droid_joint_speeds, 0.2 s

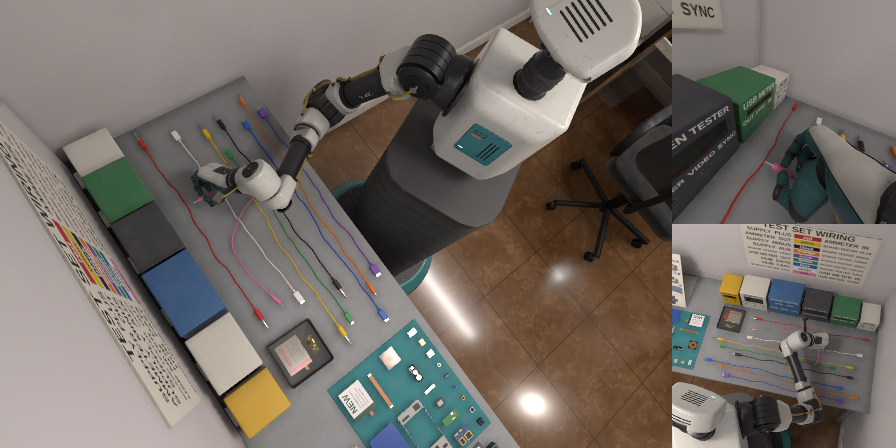R joints -2 32 105 -11 -94 119, 393 -508 56, 40 -13 -90, -30 -95 0, 0, tips 17 35 107, 19 55 108, 7 45 62, -10 43 56, -22 41 51. Torso joints 335. Base. Camera 661 -189 1118, -35 1 -94, -48 86 18

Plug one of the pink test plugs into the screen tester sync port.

[0.00, 0.00, 0.00, 0.00, 0.00, 0.00, 1.00, 0.000, 0.000, 0.000, 0.000, 0.000, 0.000, 0.000, 0.000, 0.000, 0.000, 0.000, 0.000, 0.000, 0.000, 0.000, 0.000, 0.000, 0.000, 0.00]
